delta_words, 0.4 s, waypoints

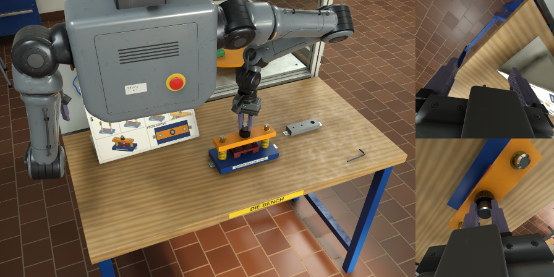R 139 989 1252, 0 100 0, 94 -1 -33, 24. L -553 948 1210, 0 100 0, 56 0 83, 94. Base. Camera 1144, 0 64 77, 100 0 0

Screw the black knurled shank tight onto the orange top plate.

R up 2 tipaway 0 open 15 L right 0 B500500500
